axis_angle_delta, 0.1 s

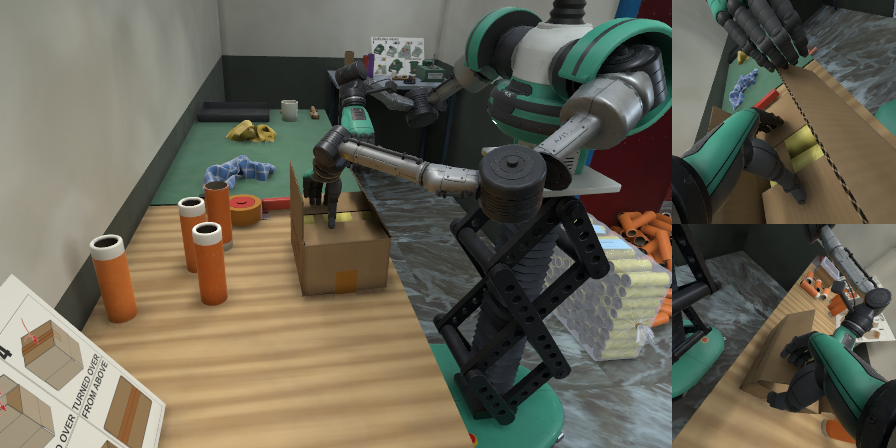R 386 -126 211, 0 0 -100, -2 100 0, 58, tips 15 10 125, 21 84 125, 4 83 125, -11 82 121, -28 86 109. L 488 -8 139, 1 -2 -100, -2 100 -2, 96, tips 13 16 120, 21 -105 124, 3 -108 125, -13 -107 122, -28 -104 102. Base. Camera 641 912 599, -16 -87 -47, -99 17 4

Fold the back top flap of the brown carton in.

right position: 2.2 0.0 -1.8; rotation: -0.13 -0.44 -0.89 0.5; gripper: 5.8; thumb: 0.0 0.0 0.0; index: 0.0 0.0 0.0; middle: 0.0 0.0 0.0; ring: -0.2 0.2 0.0; little: 0.0 0.0 0.0
left position: -0.1 0.2 -0.5; rotation: 0.83 0.53 -0.20 0.9; thumb: 0.1 0.0 0.0; index: 0.0 0.0 0.0; middle: 0.2 0.1 0.1; ring: 0.1 0.0 0.0; little: 0.0 0.0 0.0
base: 0.0 0.0 0.0
